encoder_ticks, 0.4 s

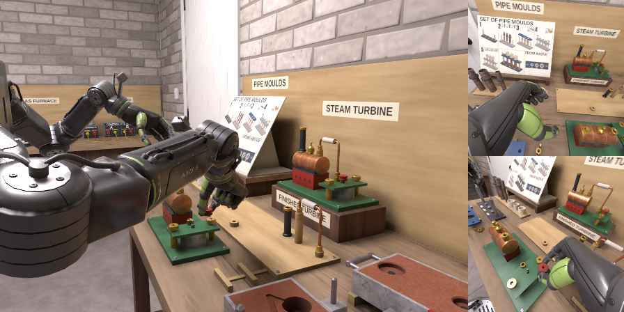R joints 52 54 -54 100 90 -56 15, 486 -154 953, -24 44 -87, 88 48 -1, 8, tips 15 30 124, 15 61 125, 7 44 63, -10 41 56, -22 41 51. L joints 30 54 -17 134 49 -79 84, 457 188 1058, 23 -60 -77, -93 -36 0, 62, tips 15 -8 124, 21 -85 125, 4 -86 126, -13 -86 122, -28 -88 109. Torso joints 440. Camera 252 -819 1196, 40 90 -18, 91 -41 -1
2644,2662,1431,3189,3077,1415,2217,8,15,30,124,15,61,125,7,44,63,-10,41,56,-22,41,51,2390,2658,1850,3573,2609,1153,3007,62,15,-8,124,21,-85,125,4,-86,126,-13,-86,122,-28,-88,109,440

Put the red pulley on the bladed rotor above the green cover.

2634,2657,1399,3251,3038,1446,2262,0,16,44,120,18,48,121,7,45,62,-11,43,56,-22,42,50,2390,2657,1850,3573,2608,1153,3007,62,15,-8,124,21,-85,125,4,-86,126,-13,-86,122,-27,-87,109,440
